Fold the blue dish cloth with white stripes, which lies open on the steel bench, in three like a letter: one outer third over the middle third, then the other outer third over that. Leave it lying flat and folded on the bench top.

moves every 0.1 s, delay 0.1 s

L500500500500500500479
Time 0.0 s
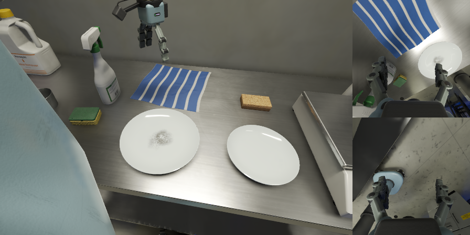C547 R646600206500600500559500419104e575541168 L485564378500600500558500418104e418507335

L495501502499496501500
L488502505498489503460
L479507509498483504464
L471512512498481504460
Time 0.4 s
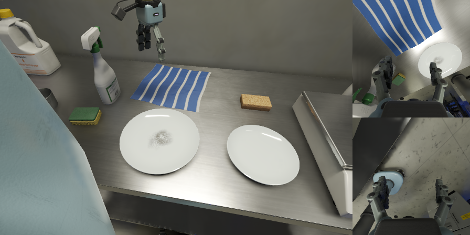C547 R646600206500600500559500419104e575540168 L482564380498600498565500424078e418506335

L467517514497481504469
L467518515497481505481
L468520514497481505500
L468521514498482505500
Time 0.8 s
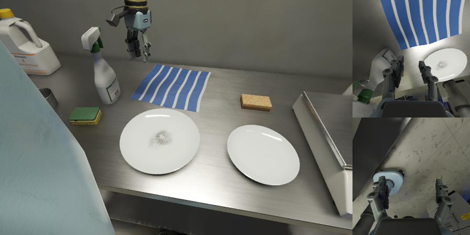C547 R646600206500600500559500419104e576540168 L470571385493600493583501444038e416504335

L472518512498482505500
L478514510498482505500
L486508506498486504500
hold
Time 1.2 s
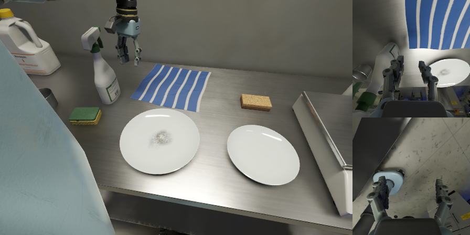C547 R646600206500600500559500419104e576540168 L459578390490599487594505466038e418508334

hold
L500499499501500500500
hold
hold
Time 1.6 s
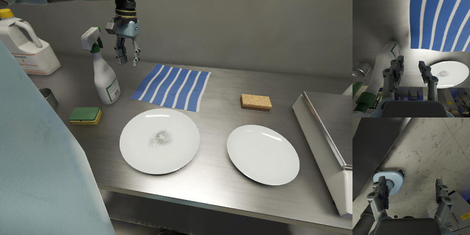C547 R646600206500600500559500419104e575540168 L458579390489598486595506469038e419509334

L500500500
R500505500e500505500 L500505500e501506500
R500513499e500514500 L500513500e501514500
R499522499e500522500 L500522500e501523500
R499527500e499524500 L500527500e502527499
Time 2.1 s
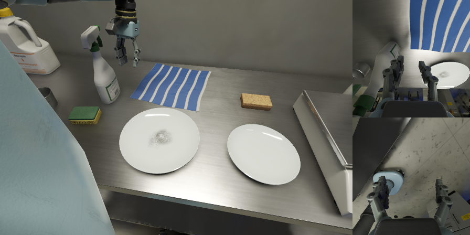C547 R646601206500600500559500419104e576540169 L458579390489598486595506469038e419509334

R500527500e499523501 L500527500e502527499
R500524500e500522501 L500524500e501524500
R500521500e500522500 L500521500e500522500
R500521500e500522500 L500521499e500521500
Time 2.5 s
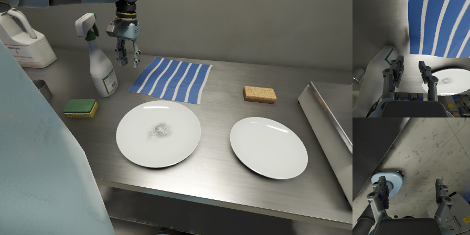C547 R646602205500600500559500419104e575541169 L458580390489598486595506469038e419510334

R500518500e500522499 L500518499e498519501
R500510500e501518498 L500510500e497512502
hold
hold
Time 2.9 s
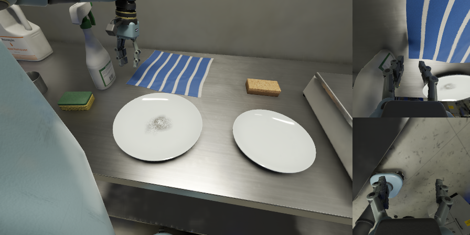C547 R646600206500600500559500419104e575541168 L458579390489598486595506469038e418508334

R500500499
L500501499
hold
L500505499
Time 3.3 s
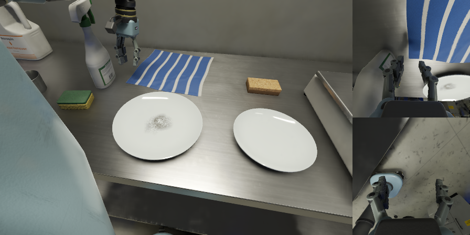C547 R646600205500600500559500419104e575541168 L458578390489599486595506469038e418508334

L502520499
L504533499
L504535499
L501528499
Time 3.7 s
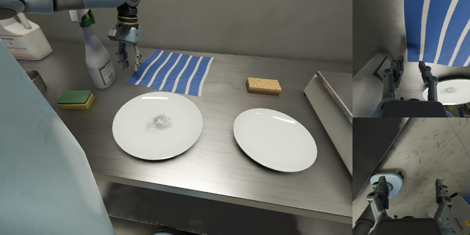C547 R646600205500600500559500419104e575541168 L459585390490598486595506469038e422514333

L499520499500500501500
L500514499
L501508500
hold
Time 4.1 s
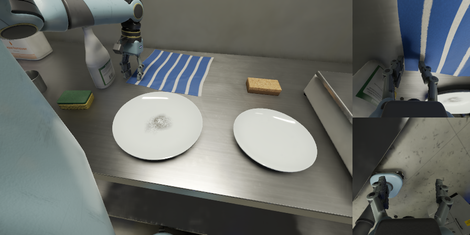C547 R646600206500600500559500419104e575541168 L460594390489598486595506469037e427520331

hold
hold
hold
L501505499500500500490
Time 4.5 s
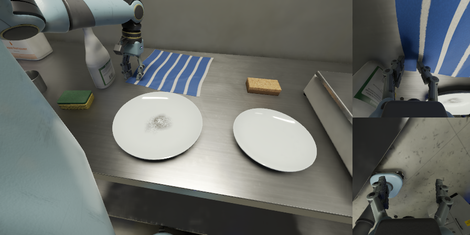C547 R646600206500600500559500419104e575541168 L460594390489598486595506469035e427520331

L502506499500500500490
L504507498499500499490
L507507497499500499490
L508507496499500499490
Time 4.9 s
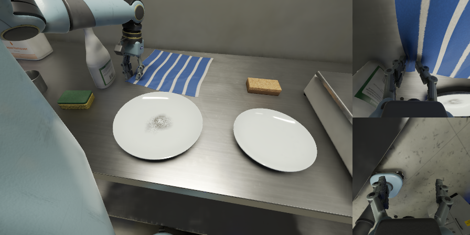C547 R646600206500600500559500419104e576541169 L460594391488598487595507470028e427520331

R500500501 L509507496498500499490
L508507496498501498490
L508507496498501498491
L506507496498501498492
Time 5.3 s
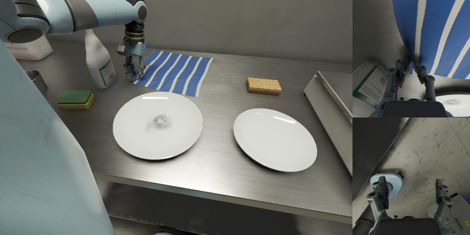C547 R646600206500600500559500419104e576541169 L462594390487598488595508470013e429521331

L506507496498500498495
R501500501
hold
hold
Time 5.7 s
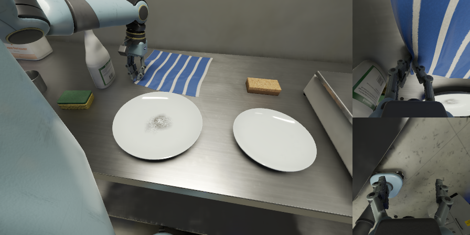C547 R646600206500600500559500419104e575541169 L463594390488599488595508470004e429521331

L501507498
L501507498498500499490
hold
hold
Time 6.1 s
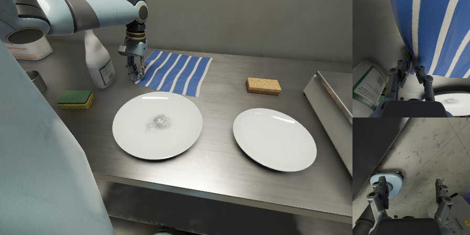C547 R646600206500600500559500419104e575541169 L463594390489599487595507470003e429521331

hold
L501491498500500499500
L503477499502500498500
L506468500503500498500
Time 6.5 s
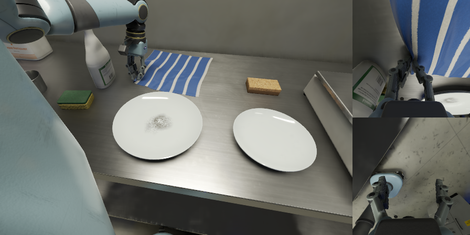C547 R646600206500600500559500419104e575541169 L464593389490599487595506470002e428521331

L509470498502500498500
R500500499 L513476496502500498500
L517482496502500497500
L520489494503500497500
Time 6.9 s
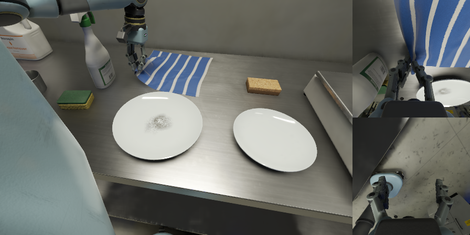C547 R646600206500600500559500419104e575541168 L467582388492599491595505470002e422514333

L521495491503500497500
L522503488503500498500
L522510487502500498500
L521517487502500498500
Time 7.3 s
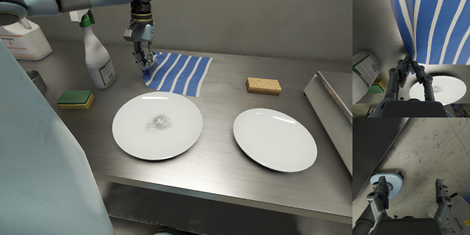C547 R646600206500600500559500419104e575541168 L475579385496600495595503470002e422515332

L518522488503500497500
L513527491503500497500
L508528493503500498500
L504519497
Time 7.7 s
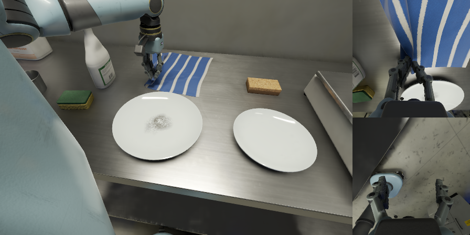C547 R646600206500600500559500419104e575541168 L483587381499600498595500470002e425523327

L501507499
hold
hold
hold
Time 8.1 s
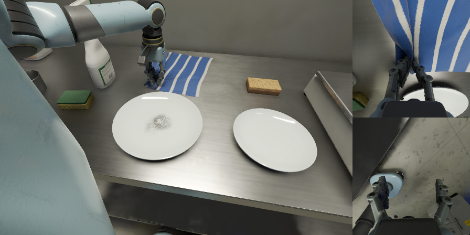C547 R646600205500600500559500419104e575541168 L484592380500600500595500470003e427526325

L500500500500500500512
hold
hold
hold
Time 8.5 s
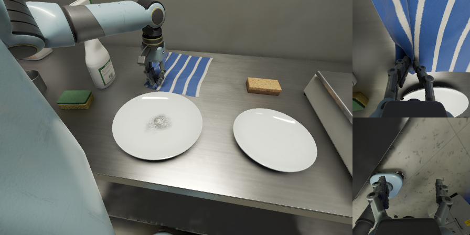C547 R646600205500600500559500419104e575541168 L484592380500600500595500470014e427526325

L501500499
L508500497
L516500495
L521499493
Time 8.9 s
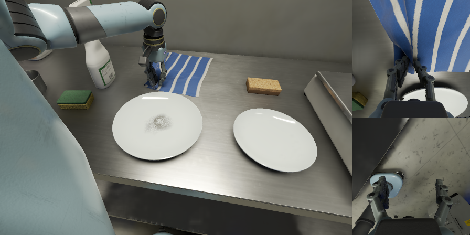C547 R646600205500600500559500419104e576540168 L486593379500600500595500470015e428527325

L522498492500500500507
L518491493
L513483497501500500512
L506476508503502499500
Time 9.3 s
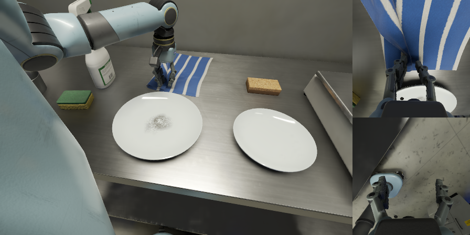C547 R646600205500600500559500419104e575541168 L493590377500600500595500470025e434531323

L499476519506503499506
L493479533509505499500
L489483543510506499506
L486487549511506499500
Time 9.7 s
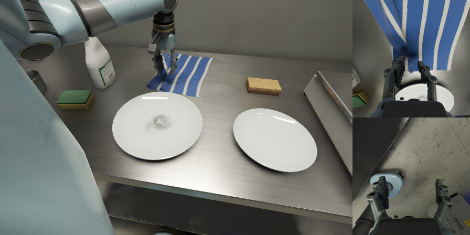C547 R646600206500600500559500419104e575541168 L493582386501600509594502465035e433527327

L485490550512506499506
L485493550512507499500
L485493550512507499500
L485495551512506499500
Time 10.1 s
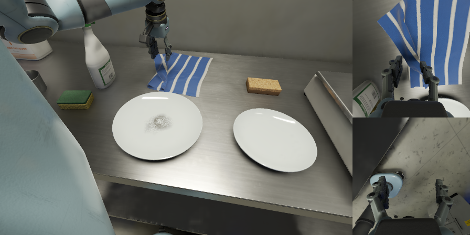C547 R646600205500600500559500419104e575541168 L487578406504597524590507458044e432522331

L485497551512506499500
L484498551512507499500
L485499548512506499503
L487501540511505499503
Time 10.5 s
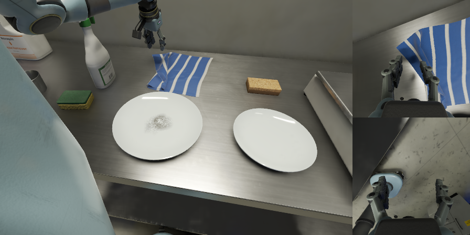C547 R646600205500600500559500419104e575541168 L481577426508592537586512451044e435519335

L491503529508504499500
L495502515
L498501505
hold
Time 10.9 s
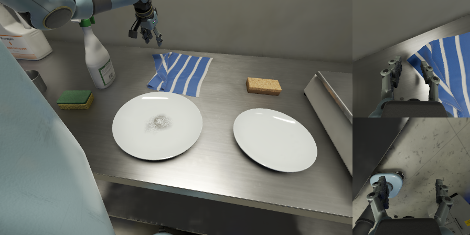C547 R646600205500600500559500419104e575541168 L478577436511589545584515449047e440517337

L500501499501500500500
hold
L500500500
L502508503500497500500
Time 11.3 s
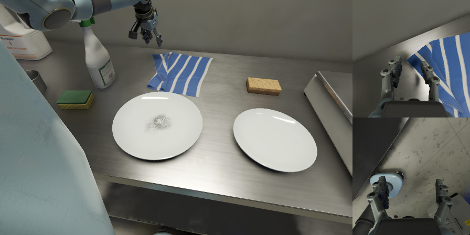C547 R646600205500600500559500419104e575541168 L478578436511588545584516449047e439517337

L505524509500491500500
L507535509500490500500
L506533505
L502525500
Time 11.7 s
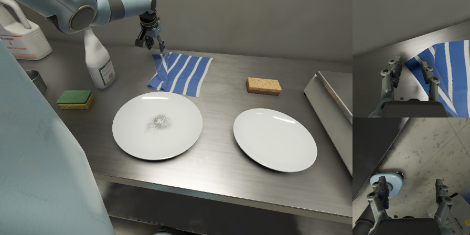C547 R646600205500600500559500419104e575541168 L479587439507589546589516457047e450518338

L499519498500499500500
L500513498
L501510498
L501509498500500501487
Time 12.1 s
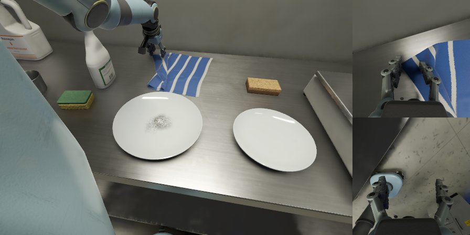C547 R646600206500600500559500419104e575541169 L480593439507588547589515458045e456518340

L502507498
L504507496500500501490
L507508494499500500490
L508508494498500499490
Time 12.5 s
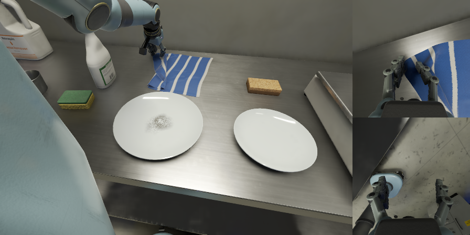C547 R646600206500600500559500419104e576541169 L481593439505588548589518458037e457519339

R500500501 L508507494498499498490
L509507494498499498490
R500500501 L508507495499500498490
L507507495498500498490
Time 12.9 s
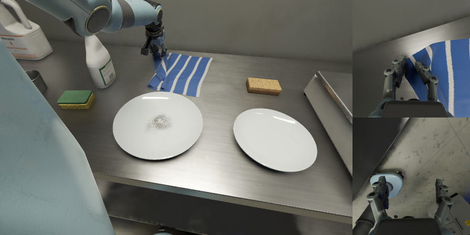C547 R646600206500600500559500419104e576541169 L482593438504588548589519458027e457520338

L507507496498500498490
L506507496498500498490
L505507496499500498490
L504508497499500498491
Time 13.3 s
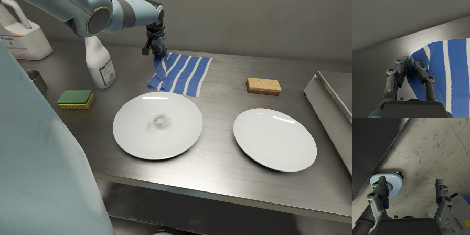C547 R646600206500600500559500419104e575541169 L483593438504588547589518458014e457520338

L504508497499500498494
hold
hold
L502491492499494493500
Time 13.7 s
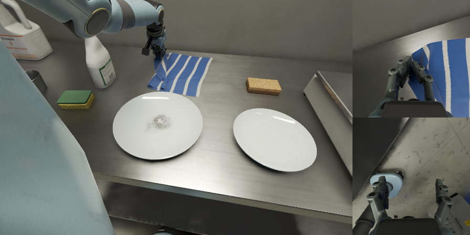C547 R646600206500600500559500419104e576541169 L484592437504588548589518458004e457520338

L501475486499488488500
R500499500 L502464487501484486500
L506465491501484485500
L512472495500484485500
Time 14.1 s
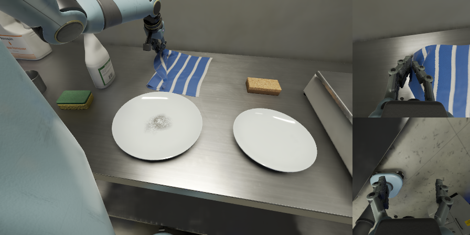C547 R646600206500600500559500419104e576541168 L485583433509587549596506473003e445522334

L515478498500484486500
L517486499501484486500
L518492500501484486500
L519501500501484486500
